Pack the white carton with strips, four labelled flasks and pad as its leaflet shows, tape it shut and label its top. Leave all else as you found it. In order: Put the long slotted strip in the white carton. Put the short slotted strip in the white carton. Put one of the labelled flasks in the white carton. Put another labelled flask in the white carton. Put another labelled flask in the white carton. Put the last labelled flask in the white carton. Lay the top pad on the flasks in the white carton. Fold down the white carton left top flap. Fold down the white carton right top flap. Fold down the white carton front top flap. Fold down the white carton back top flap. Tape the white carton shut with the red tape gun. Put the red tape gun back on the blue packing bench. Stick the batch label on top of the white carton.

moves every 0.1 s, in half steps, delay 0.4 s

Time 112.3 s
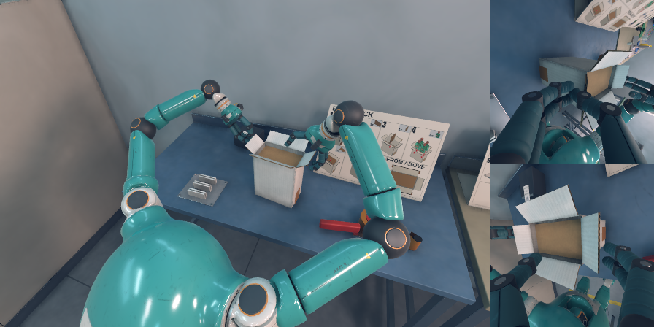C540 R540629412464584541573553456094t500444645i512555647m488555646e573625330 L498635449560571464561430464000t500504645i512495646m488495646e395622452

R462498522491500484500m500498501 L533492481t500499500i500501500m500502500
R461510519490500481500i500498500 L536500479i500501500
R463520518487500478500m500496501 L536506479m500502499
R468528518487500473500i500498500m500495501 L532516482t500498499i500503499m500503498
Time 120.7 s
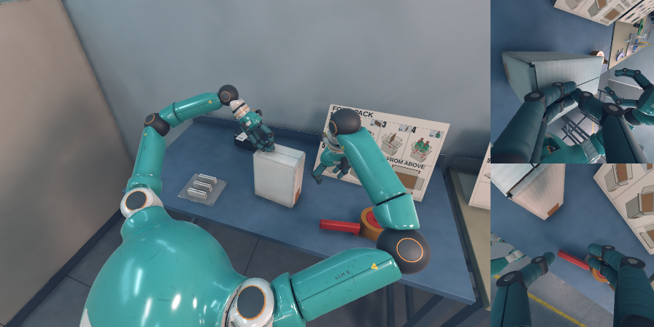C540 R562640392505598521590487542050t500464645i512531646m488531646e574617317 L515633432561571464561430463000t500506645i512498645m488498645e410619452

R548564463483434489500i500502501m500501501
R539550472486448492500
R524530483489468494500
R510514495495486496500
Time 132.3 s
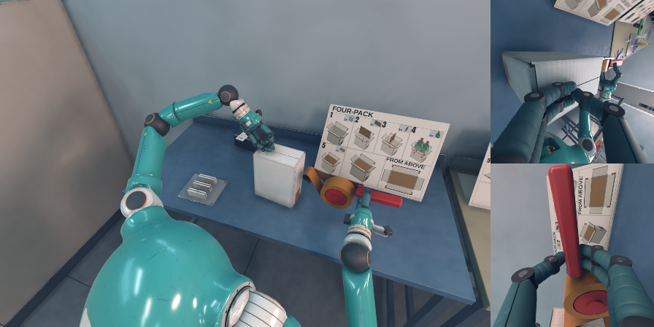C540 R590655387544501590505600497016t500484645i512516646m488518646e559704279 L515633432561571464561430463000t500506644i512498645m488498645e410619452

R490502503499500502500
R490502503
R492500503499498502500
R492498505
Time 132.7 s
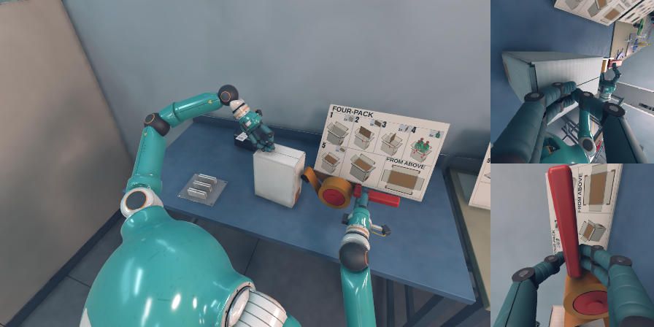C540 R588655387543502590505600496016t500484646i512516646m488518646e559704279 L515633432561571464561430463000t500506644i512498645m488498645e410619452

R492498505
R490498505
R500500500 L500500500500500500500
hold
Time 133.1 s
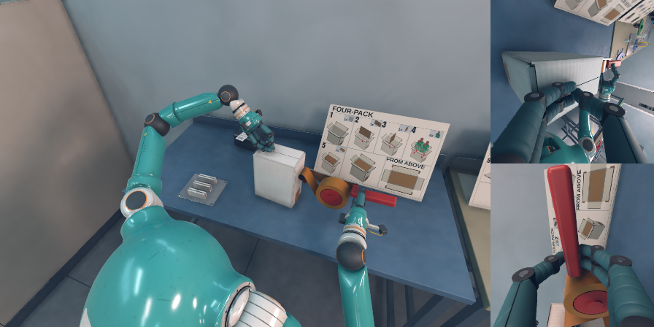C540 R586655388542503591505600495016t500484646i512516646m488517646e559705280 L515633432561571464561430463000t500506644i512498645m488498645e410619452

Li500498501
hold
hold
hold
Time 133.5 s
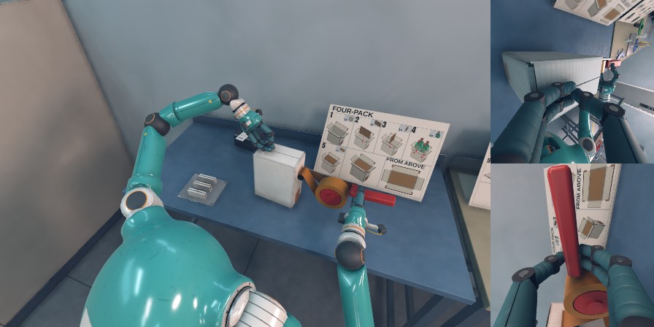C540 R586656388542503591505600495016t500484646i512516646m488517646e559705281 L515633432561571465561430463000t500506644i512497645m488498645e410618452

R497490501 L500512500
R495482502 L500514500i500499500
R495472502 L500514500
R495466502
R495462502
R493462502
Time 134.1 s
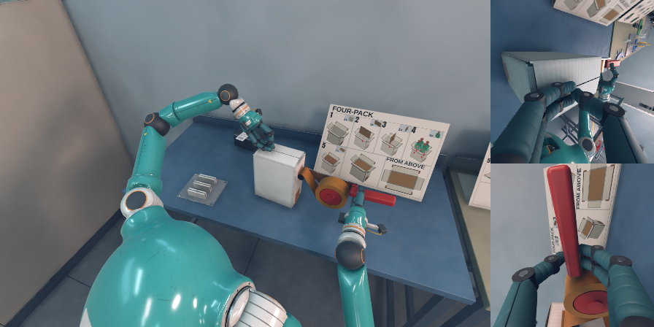C540 R586655388542503591505600495016t500484646i512516646m488518646e559704281 L515633432561571465561429463000t500506644i512498645m488498645e410618452

R493464502
R492464503 Lm500498501
R494476504
hold
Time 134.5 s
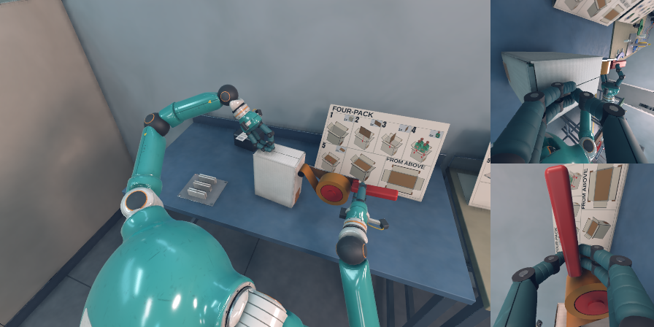C540 R586649389543503590505600494016t500484646i512516646m488518646e563701284 L515633432561571465561430463000t500506644i512498645m488498645e410618452

Rt500521490i500484493
hold
R495494502
R495478502501498498500
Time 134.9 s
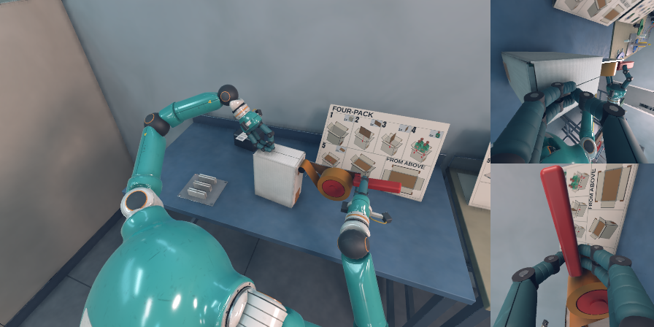C540 R586643389543503590506600494016t500483646i512515646m488518646e566697286 L515633432561571465561430463000t500506644i512498645m488498645e410618452

R497460501497498492500
R498436499489500479500
R499418497483500466500
R495408502479500460500e547380494
R486408508476500457500e539370500
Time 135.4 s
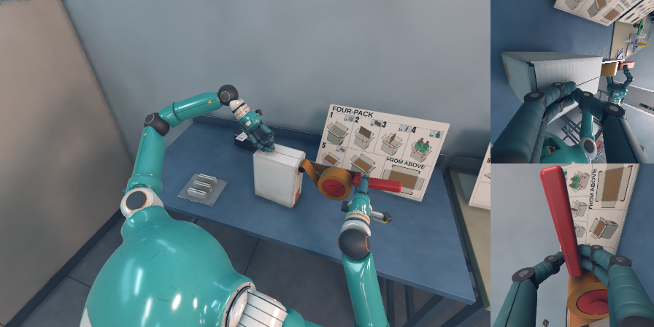C540 R586641389543503590507600494016t500484646i512515646m488518646e567695287 L515633432561571465561430463000t500506644i512498645m488498645e410619452

R473410513474500456500e528372515
R465414519476500457500
R457418524477500455500
R449422528477500455500
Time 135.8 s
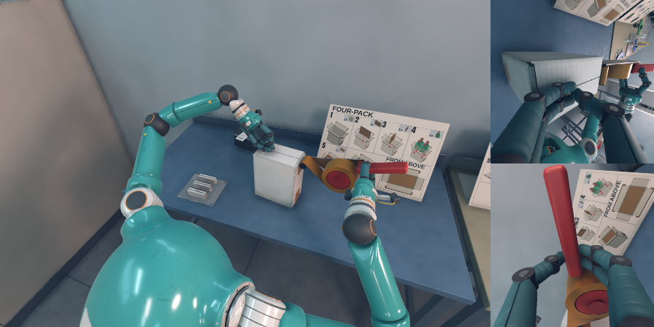C540 R585626389543505590529594481016t500484646i512516646m488518646e576676286 L515633432561571465561429463000t500506644i512498645m488498645e410619452

R441428531477498455500
R433432535477498455500
R428440537477500455500
R423446539475500452500
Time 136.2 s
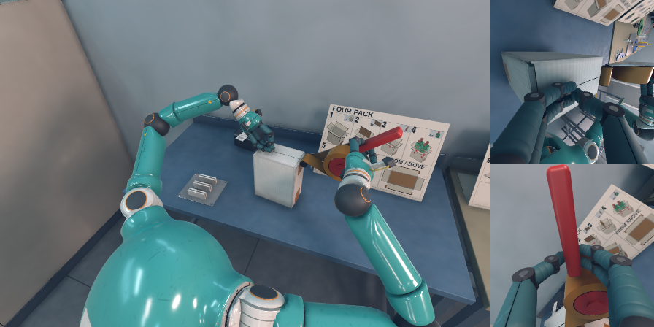C540 R578608393546509589557573463016t500484646i512516646m488518646e581650292 L515633432561571465561430463000t500506644i512498645m488498645e410619452

R420454542475498452500
R417462543477498455500
R415472544477500455500
R414480546477500455500
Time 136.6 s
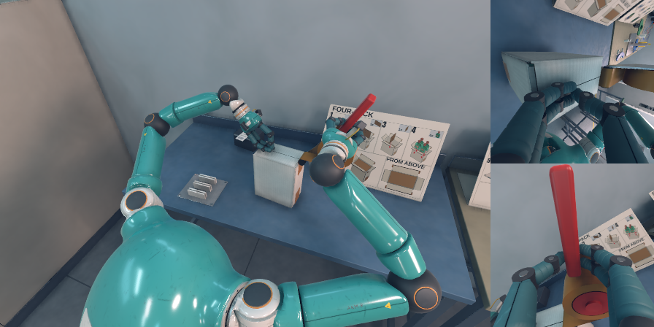C540 R566594400549511587577542452016t500483646i512516646m488517646e580633309 L515633432561571465561430463000t500506644i512498645m488498645e410619452

R422486543479500460500
R436492533483500466500
R463496518489500479500
R487498506
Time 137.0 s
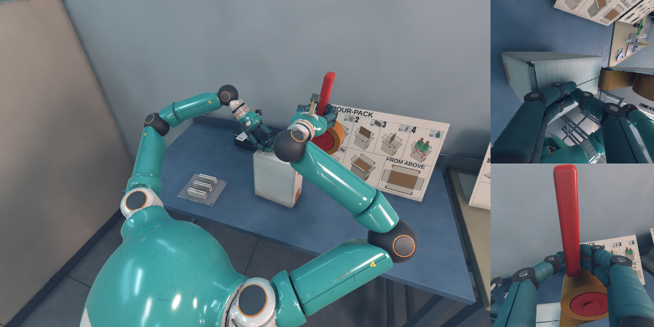C540 R549586410552511585585504447016t500483646i512516646m488517646e571619327 L515633432561571465561430463000t500506644i512498645m488498645e410619452

hold
hold
hold
R504502501500498500500
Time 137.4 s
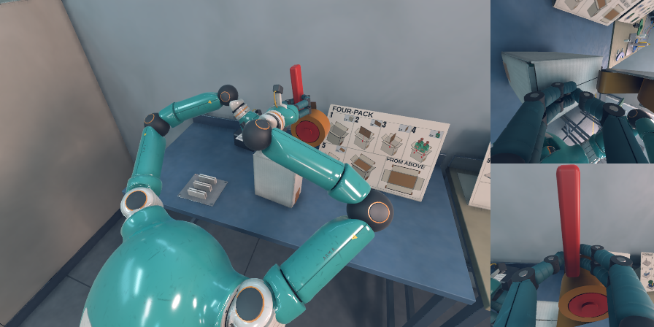C540 R535584418555510583583477449016t500483646i512516646m488516646e563610338 L515633432561571465561429463000t500506644i512498645m488498645e410619452

R506506500502496501500
R508508501504498501500
R506508500504498501500
R504508501
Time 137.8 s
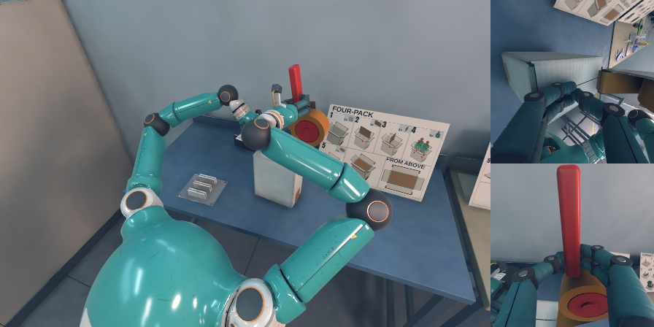C540 R535584418554510583583476449016t500483646i512516646m488516646e562610338 L515633432561571465561429463000t500506644i512498645m488498645e410619452

R502508501
R500498500t500522489m500482492 L500500500500500500500t500498500
hold
Lm500499500
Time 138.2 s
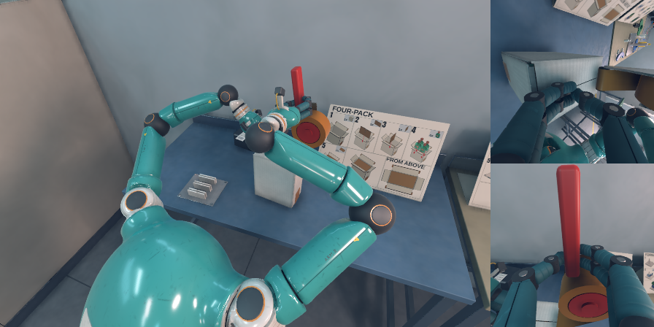C540 R537586418553509585584479450016t500483646i512516646m488516646e564613337 L515633432561571465561429463000t500506644i512498645m488498645e410619452

Lt500498499
hold
hold
R489502506 L499506502
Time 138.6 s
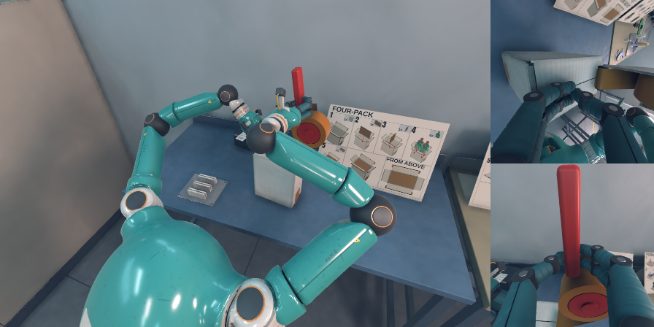C540 R537586418553509585584479450016t500483645i512516646m488516646e565613336 L515633431561571465561430463000t500506645i512497645m488497646e410618452

R478504513 L499510502
R467504519 L499512502
R464504523e474480522 L502510501
R458504525e472472517 L502510501m500498501
R458504525e469476520
R461504524
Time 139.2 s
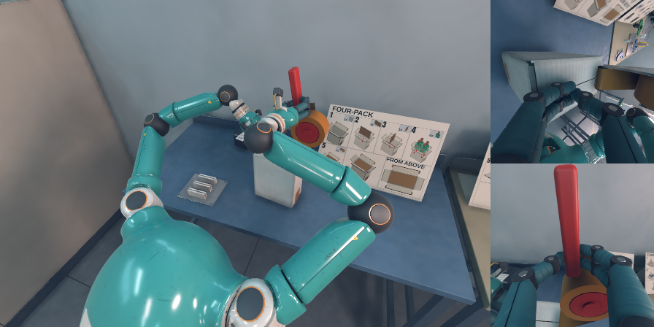C540 R535586419552508585584479450016t500483645i512516646m488516646e563612338 L515633431561571465560429463000t500506644i512497645m488498645e409619452

R464504523
R477504515 Li500498501
hold
R502504501
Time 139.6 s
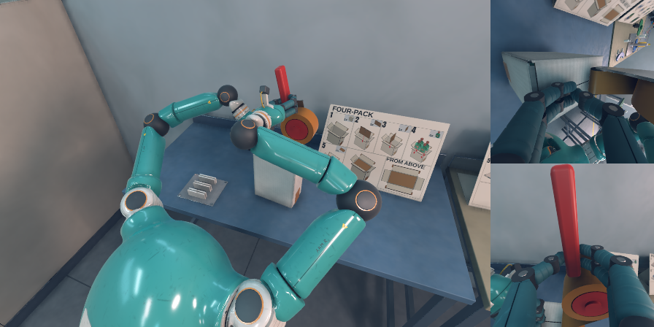C540 R526587424553508585584478450016t500483645i512516646m488517646e557608343 L515633432561571465560429463000t500506645i512498645m488498645e409619452

hold
hold
R501504503499500502500 L488484510
L471458521500496500500
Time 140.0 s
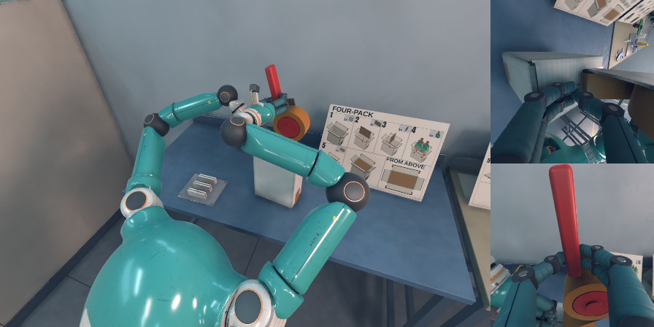C540 R521587427553508585584478450016t500483645i512516646m488517646e553606347 L515633432561571465560430463000t500506645i512498645m488498645e410619452

R502504501 L452444537499486497500
R499504502 L438452551500476496500
R485504511 L432464562501468496500
R467504519 L433470564501464496500e428492481
